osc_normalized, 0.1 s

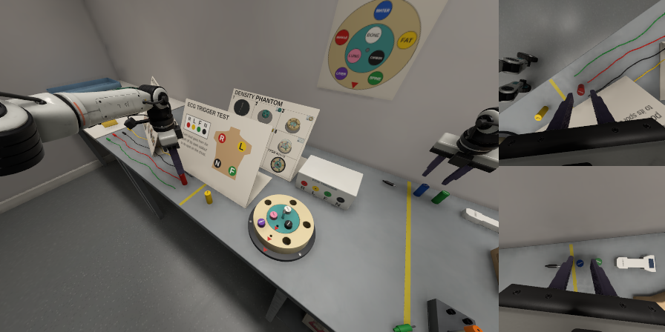R 566 -652 102, 23 -29 -93, -78 -63 1, 42. L 629 268 91, 0 0 -100, 88 47 0, 42. Base. Head 0 41. Camera 155 0 512, 75 0 -66, 0 -100 0

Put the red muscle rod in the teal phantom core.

[0.003, 0.001, -0.005, 0.000, 0.000, 0.000, 0.34, 0.000, 0.000, 0.000, 0.000, 0.000, 0.000, 0.34, 0.000, 0.000, 0.000, 0.000, 0.000]
